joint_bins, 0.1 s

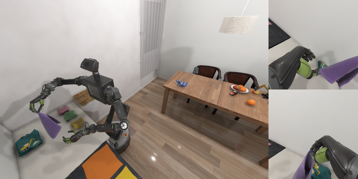R joints 85 59 -66 122 50 -62 74, 533 -161 1173, 42 37 -83, 90 -4 44, 0, tips 16 46 121, 21 60 125, 4 58 124, -12 55 122, -28 57 110. L joints 25 44 -58 112 -41 -22 173, 496 44 954, 33 -94 -9, -94 -34 0, 41, tips 15 -19 124, 21 -75 125, 4 -75 125, -13 -75 122, -28 -77 109. Torso joints 437. Base. Camera 559 836 1774, -67 -47 -58, -55 83 -4

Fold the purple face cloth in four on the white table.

128 128 128 128 128 128 128 0 128 128 128 128 128 128 128 128 128 128 128 128 128 128 128 128 128 128 128 128 128 128 110 128 128 128 128 128 128 128 128 128 128 128 128 128 128 128 128 128 128 128
